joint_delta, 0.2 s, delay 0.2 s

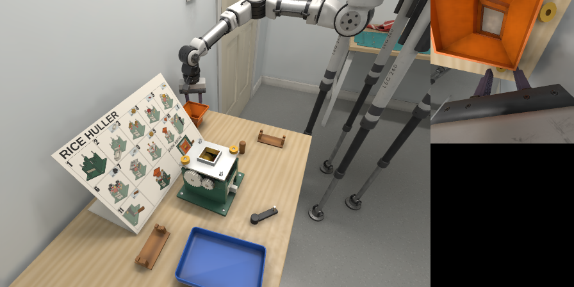R joints 49 93 -112 80 -82 69 129, 813 -114 43, 0 0 -100, 99 -17 0, 42. Torso joints 651. Base. Camera 897 734 614, -14 -71 -69, -97 22 -2

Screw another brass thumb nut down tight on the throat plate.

R497487488492492486540500 B500500500
